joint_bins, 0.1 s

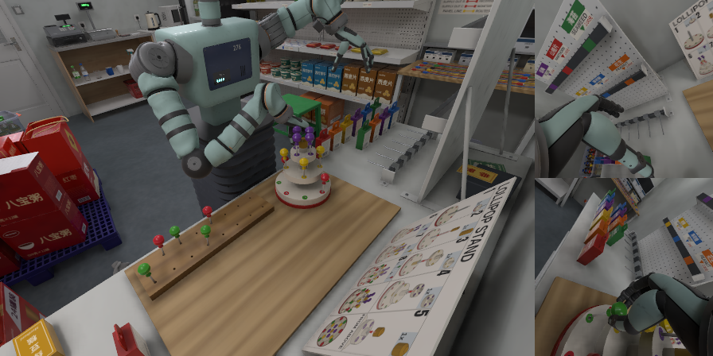R joints 37 13 -49 121 57 -111 49, 355 52 137, 13 -9 -99, 54 84 0, 19, tips 13 23 104, 18 55 105, 3 55 105. L joints 111 74 -84 130 117 -115 147, 420 203 356, 0 0 -100, -87 -50 0, 81, tips 13 10 103, 18 -89 104, 3 -90 105. Torso joints 295. Base. Camera 838 -524 577, -60 52 -61, 69 72 -7

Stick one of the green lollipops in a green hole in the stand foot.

128 128 128 128 128 128 128 13 128 127 128 127 129 128 128 129 128 128 128 128 128 128 128 128 255 128 128 128 128 128 128 128 128 128 128 128 128 128
